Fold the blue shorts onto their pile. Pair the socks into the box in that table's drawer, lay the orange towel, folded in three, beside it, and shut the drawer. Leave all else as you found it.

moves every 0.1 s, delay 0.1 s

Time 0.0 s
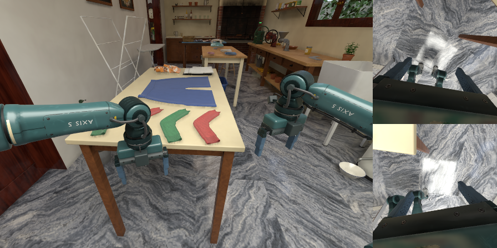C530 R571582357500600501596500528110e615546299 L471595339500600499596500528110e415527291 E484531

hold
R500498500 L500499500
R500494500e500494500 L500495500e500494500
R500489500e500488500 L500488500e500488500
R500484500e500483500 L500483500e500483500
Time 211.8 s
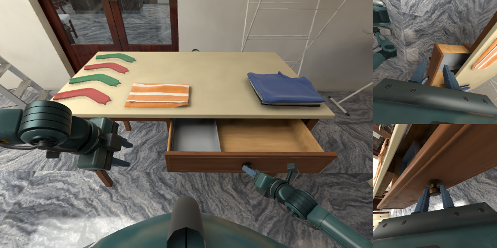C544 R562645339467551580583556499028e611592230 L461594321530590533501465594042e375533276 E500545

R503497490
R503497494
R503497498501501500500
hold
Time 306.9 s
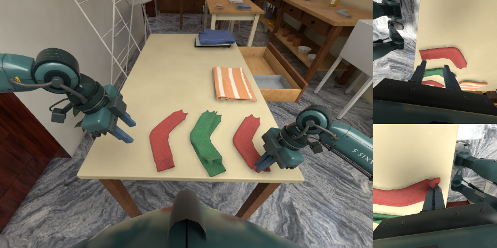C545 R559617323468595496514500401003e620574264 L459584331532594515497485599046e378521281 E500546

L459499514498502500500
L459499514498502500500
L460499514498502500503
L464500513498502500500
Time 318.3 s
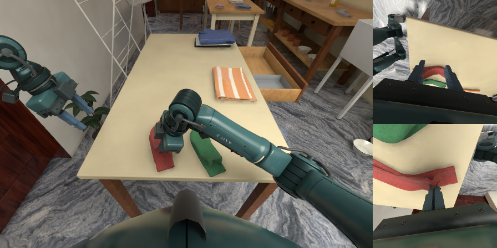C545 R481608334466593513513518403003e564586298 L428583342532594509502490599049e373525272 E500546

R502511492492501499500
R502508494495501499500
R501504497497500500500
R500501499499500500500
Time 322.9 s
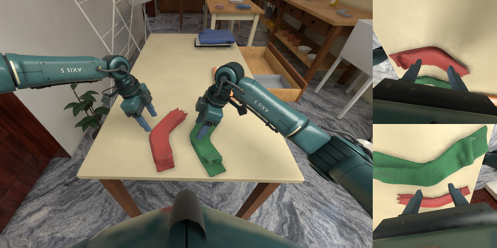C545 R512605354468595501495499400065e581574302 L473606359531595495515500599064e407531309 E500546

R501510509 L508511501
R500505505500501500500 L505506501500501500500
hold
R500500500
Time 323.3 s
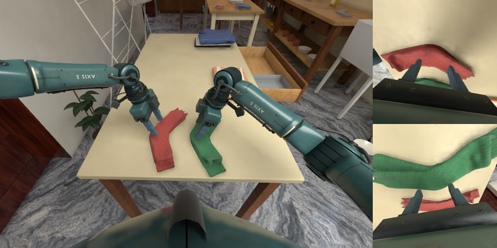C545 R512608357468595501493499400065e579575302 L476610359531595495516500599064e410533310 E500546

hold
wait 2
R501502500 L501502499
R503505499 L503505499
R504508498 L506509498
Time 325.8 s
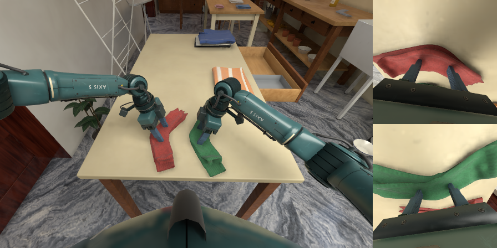C545 R513616356469595503493501400061e581578300 L480618358531595495515500599061e413537312 E500546

hold
R500504500499500500495 L500504499500500500495
L500505499
hold
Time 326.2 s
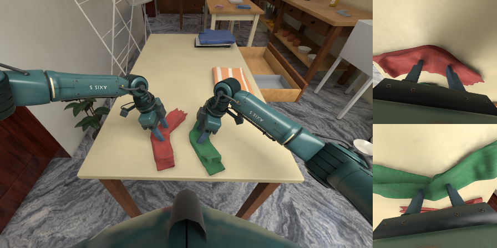C545 R513616357469595503493501400056e581578300 L481618358531595495515500599056e413537312 E500546

hold
R499505499499500500495 L500505500500500500495
hold
R500504499499500500497
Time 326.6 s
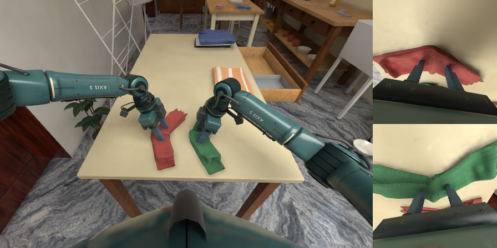C545 R513616357469595503493501400051e581578300 L481618358531595495515500599051e413537312 E500546

R500504499499500500490
R500505500499500500497 L500504500500500500494
hold
L500505500
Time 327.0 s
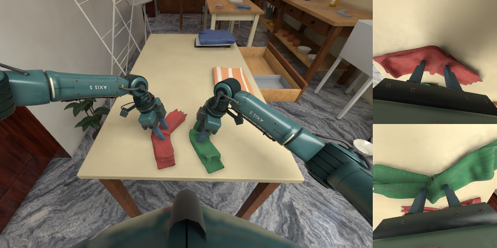C545 R513616357469595503493501400045e581578300 L481618358531595496515500599045e413537312 E500546

hold
R500504500499500500495 L500505500500501500495
hold
R500505500
hold
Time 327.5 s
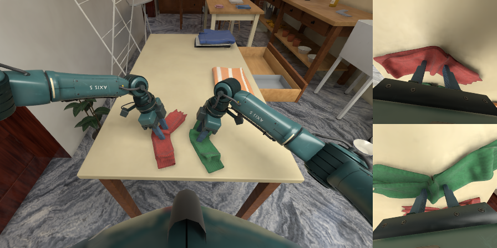C545 R513616357468595503493501400041e581578300 L481618358531595495516500599041e413537312 E500546

R500505499499500499495 L499505500500500500495
hold
L499505500500500500497
hold
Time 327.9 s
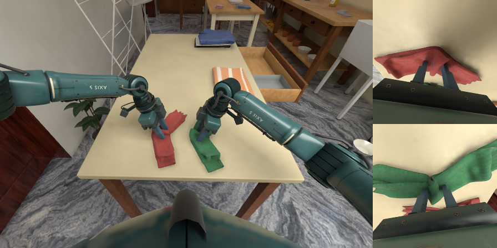C545 R513616357469595503493501400036e581578300 L481618358532595495516499599033e413537312 E500546

R501505499499500500495 L499506500499500501497
hold
R500505500499500500497 L499505500500500500500
hold
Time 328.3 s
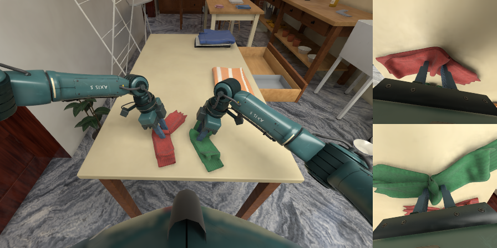C545 R513616357469595504493501400028e581578300 L481618358531595495516500599030e414537312 E500546

R500505499499500499497 L500506500500500500495
hold
L499505499500500501497
hold
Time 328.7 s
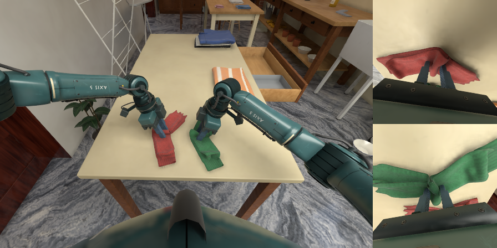C545 R513616357469595504493502400026e581578300 L481618358531595496516499599023e413537312 E500546

R500505500499500500495 L499505500499500500497
hold
R501505499499500500497 L500506500
hold
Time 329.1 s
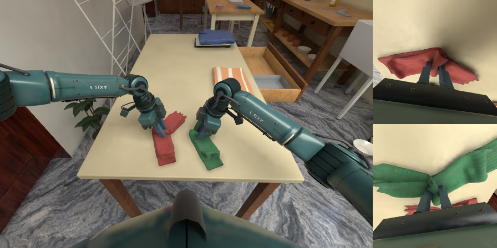C545 R513616357469595504493502400018e581578300 L481618358532595495516500599020e413538312 E500546

R500505500499500500497 L499505499500500500494
R500505500
hold
hold
R501505499499500499494 L499506500500500501495
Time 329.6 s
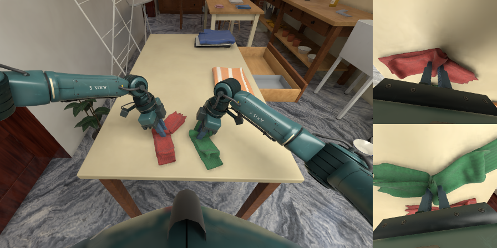C545 R513616357468595504493501400016e581578300 L481618358532595495516499599015e413537312 E500546

hold
R500506500499500500497 L499505499499500501497
R500505500 L499505499499500500500
hold
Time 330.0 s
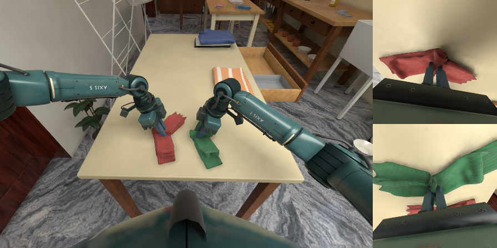C545 R513616357468595503493501400007e581578300 L481618358531595495516500599008e413537312 E500546

L500506499
hold
hold
L499505500
hold
hold
L500506499
hold
L499505499
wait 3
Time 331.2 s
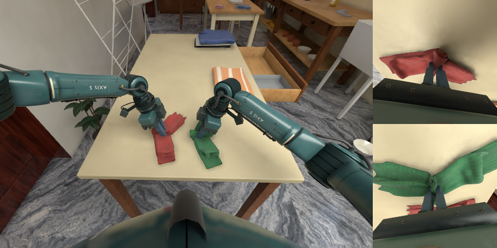C545 R513616357468595503493501400007e581578300 L481618358532595496515499599008e413537312 E500546

L500506499
hold
hold
L499505499
hold
hold
L500506499
hold
hold
L499505499
hold
hold
L500506499
hold
hold
L499505499
hold
hold
L500506499
hold
hold
L499505500
hold
hold
L500506499
hold
L499505499
R500506500
hold
R500505499
L500506500
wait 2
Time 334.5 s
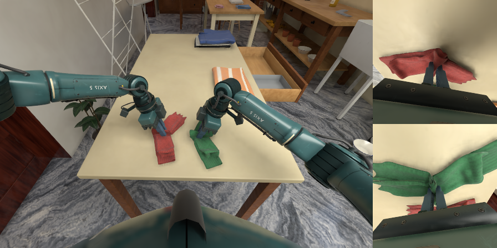C545 R513616357468595504493501400007e581578300 L481618358532595495516500599008e413538312 E500546

L499505499
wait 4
L500506499
hold
hold
L499505499
hold
hold
R501501500 L499501499
R501497500 L499497499
R501490500499500499500 L499490500
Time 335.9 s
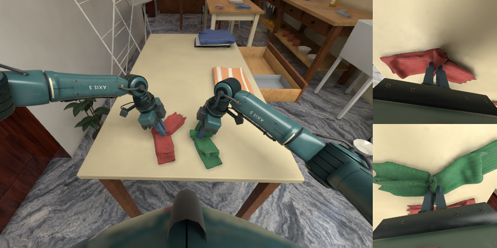C545 R513615356469595503493501400007e581577300 L481617358531595495516500599007e413537312 E500546

R501483500 L499483500
R501477500499500500500 L499477500500501501500
R502474500 L499474500
R503472501501500500500 L498472500501499500500
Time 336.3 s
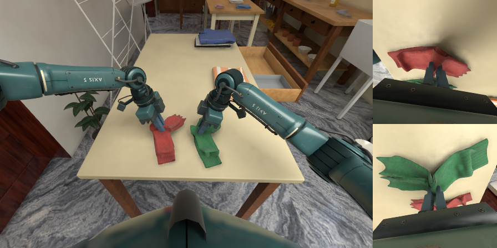C545 R514606356469595502493500400007e581574302 L480608358530595495517500599007e411532311 E500546

R504472500503499500500 L498471499503498499500
R504471499504499500500 L498471498504498499500
R504471498504499500500 L498471497504498500500
R505472497504499500500 L497472496504498500500
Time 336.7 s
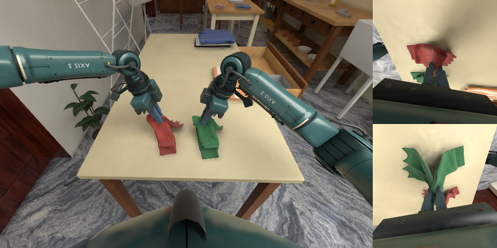C545 R515594356469595507494505400007e584569304 L479596357531595501513495599007e407526308 E500546

R506473496504499499500 L497473496504498499500e490482491
R507474496504500499500 L497475495504498499500
R507475495504500500500e506495500 L497476494504498500500
R508478493506499500500 L496477492505497500500
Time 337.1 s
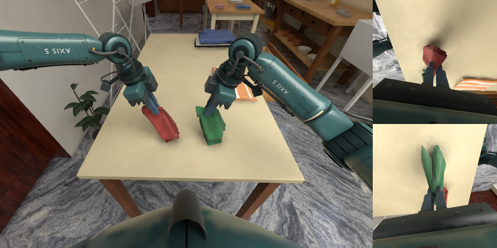C545 R518583354470595512495511401007e587565304 L478585355532594508510489599007e402518304 E500546

R509480490507498500500 L495478489507497499500
R511480486508498500500 L494480485508497499500
R513481483507499500500e524487492 L494482482507497500500
R513485483506499499500e524486492 L494485482506497500500
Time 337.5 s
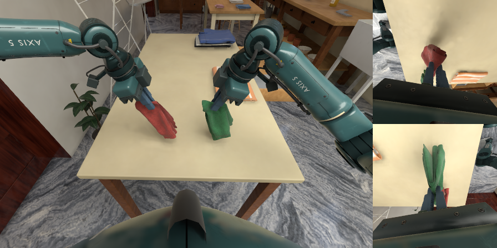C545 R522575349469593521497521402007e592564302 L476577350532593518506479598007e397514299 E500546

R511488485505499500500 L495488484505498499500
R507492488504499500500 L495492488504498499500
R505494492 L496494491503499500500
R503497496501500500500 L498497495
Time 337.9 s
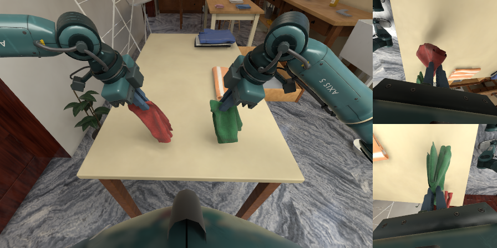C545 R526570343470591528498528404007e600560299 L473572344532591526503471596007e391511292 E500546

hold
hold
hold
R500500500
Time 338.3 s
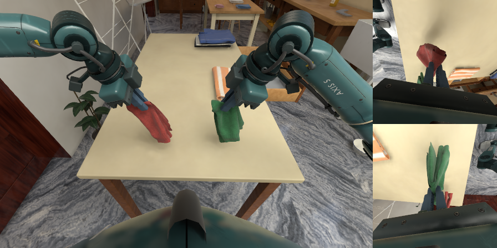C545 R527570342470591528498529404007e601560298 L473572343532591526503471596007e390511292 E500546

hold
hold
hold
hold
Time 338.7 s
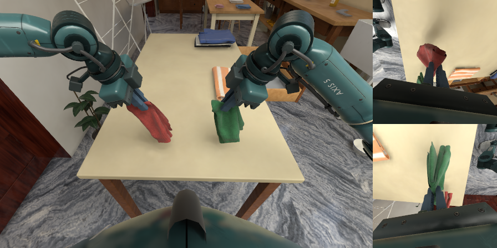C545 R527570342470591528498528404007e601560298 L473572343532591526503471596007e390511292 E500546

hold
hold
B499497501
B498494502
B496491504
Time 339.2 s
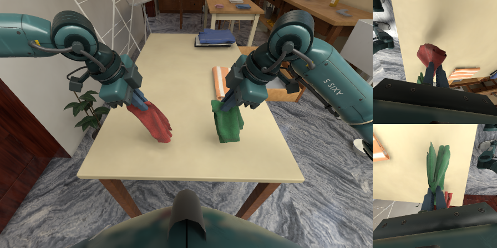C545 R527570342470591528498528404007e601560298 L473572343532591526503472596007e391511291 E500546

B495487505
B494484506
B493481507
B492478508
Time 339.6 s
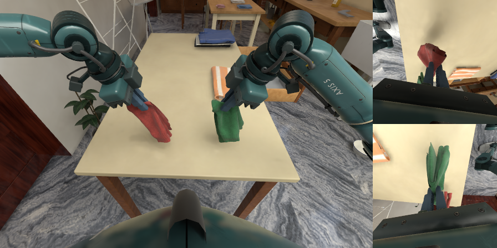C545 R527570342470591528498528404007e602560298 L473572343532591526503472596007e391511291 E500546

B490475509
B489473510
B489471511
B488468512
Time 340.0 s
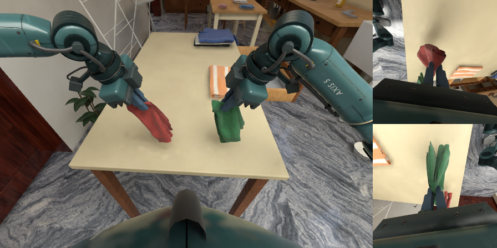C545 R527570342470591528498528404007e602560298 L473572343532591526503471596007e392511291 E500546

L501500500500499500500 B487466513
B486464514
B486463514
B486462514
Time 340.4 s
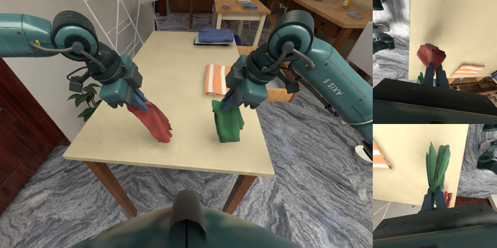C545 R527570342470591528498528404007e602560298 L473572343532591526502471596007e392511291 E500546

B486461515
B485461515
B485461515
B485460515
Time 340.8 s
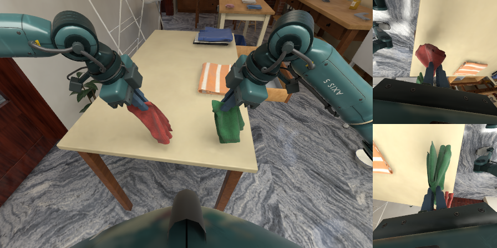C545 R527570342470591528498528404007e602560298 L473572343532591526502471596007e392511290 E500546

B485459515
B485460515
B485461515
B485462515
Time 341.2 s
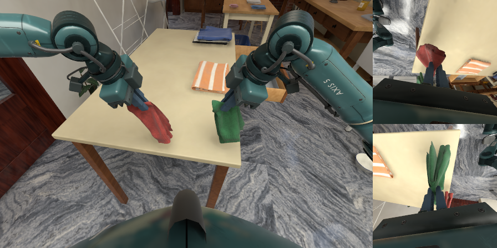C545 R527570342470591528498528404007e602560298 L473572343532591526502471596007e392511290 E500546

B486463514
B487465513
B488467512
B488469512
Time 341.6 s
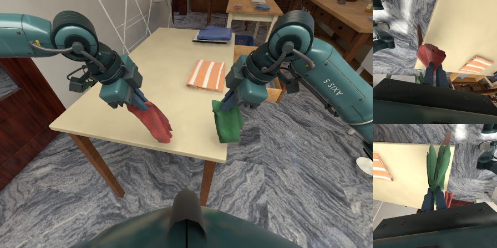C545 R527570342469591528498528404007e602560298 L473572343532591526502471596007e392511291 E500546

B489471511
B490474510
B491476509
B492479508
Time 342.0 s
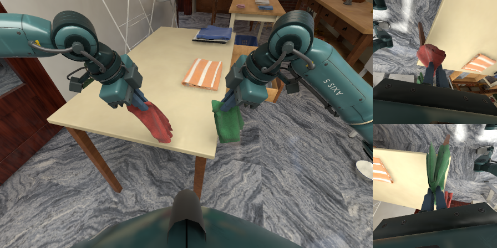C545 R527570342470591528498528404007e602560298 L473572343532591526502471596007e391511291 E500546

B493482507
B494485506
B495488504
B497491503
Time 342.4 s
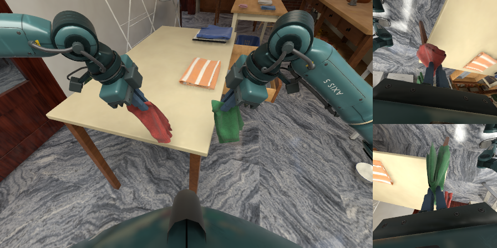C545 R527570342470591528498528404007e601560298 L473572343532591526502471596007e390511292 E500546

B498495502
hold
B500499501
B500497502
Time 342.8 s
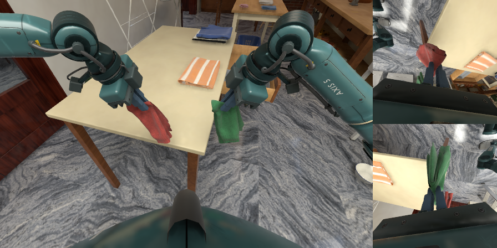C545 R527570342470591528498529404007e601560299 L473572343532591526502471596007e390511292 E500546

B500494503
B500492504
B501490506
B501488508
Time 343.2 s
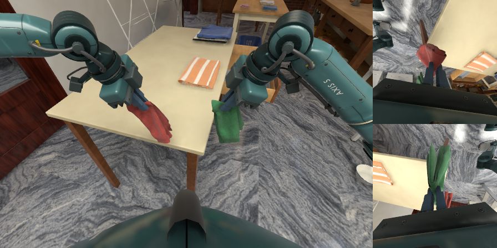C545 R527570342470591528498528404007e601560299 L473572343532591526502471596007e391511292 E500546

B501486509
B501484510
B501482511
B501480512
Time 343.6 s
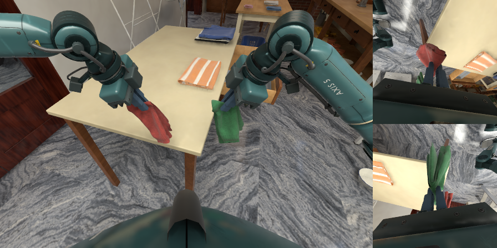C545 R527570342470591528498529404007e602560299 L473572343532591526502471596007e391511291 E500546

B501479513
B502477515
B502475516
B502473517
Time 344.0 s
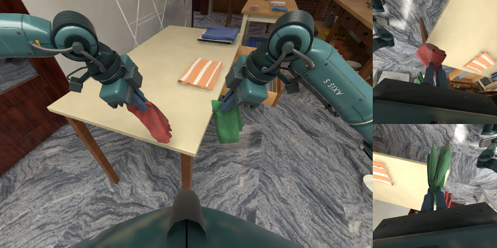C545 R527570342470591528498529404007e601560298 L473572343532591526502471596007e391511292 E500546

B502471518
B502470519
B502469519
B502467520
